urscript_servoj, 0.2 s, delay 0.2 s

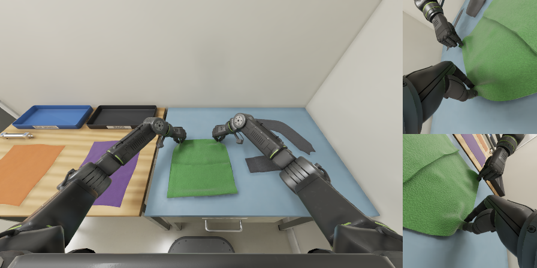R joints 46 20 -49 60 73 -59 -69, 603 -88 217, 19 -3 -98, 12 99 -1, 0, tips 11 30 106, 15 42 105, 5 36 59, -8 34 52, -17 32 47. L joints 44 26 -51 69 71 -55 -58, 592 109 217, 19 5 -98, -24 97 0, 0, tips 12 -28 105, 14 -43 105, 5 -37 56, -8 -34 50, -18 -33 46. Torso joints 782. Base. Head 0 50. Camera 135 0 833, 64 0 -77, 0 -100 0
servoj([0.8064, 0.3406, -0.8532, 1.0464, 1.2680, -1.0305, -1.2042]) # right
rq_move(255) # right
set_thumb([0.011, 0.030, 0.106]) # right
set_index([0.015, 0.042, 0.105]) # right
set_middle([0.005, 0.036, 0.059]) # right
set_ring([-0.008, 0.034, 0.052]) # right
set_little([-0.017, 0.032, 0.047]) # right
servoj([0.7597, 0.4504, -0.8923, 1.2029, 1.2342, -0.9528, -1.0177]) # left
rq_move(255) # left
set_thumb([0.012, -0.028, 0.105]) # left
set_index([0.014, -0.043, 0.105]) # left
set_middle([0.005, -0.037, 0.056]) # left
set_ring([-0.008, -0.034, 0.050]) # left
set_little([-0.018, -0.033, 0.046]) # left
set_torso([0.782])
set_base([0.000, 0.000, 0.0000])
set_head([0.0007, 0.8740])

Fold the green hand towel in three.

servoj([0.7017, 0.5368, -0.8504, 1.5374, 1.1136, -1.0083, -0.9496]) # right
set_thumb([0.014, 0.052, 0.098]) # right
set_index([0.017, 0.025, 0.097]) # right
set_middle([0.005, 0.036, 0.055]) # right
set_ring([-0.009, 0.034, 0.049]) # right
set_little([-0.017, 0.032, 0.044]) # right
servoj([0.6927, 0.6328, -0.9162, 1.6494, 1.0227, -0.9316, -0.7244]) # left
set_thumb([0.014, -0.048, 0.098]) # left
set_index([0.017, -0.027, 0.099]) # left
set_middle([0.005, -0.037, 0.054]) # left
set_ring([-0.008, -0.035, 0.048]) # left
set_little([-0.018, -0.033, 0.044]) # left
set_base([0.000, 0.000, 0.0002])
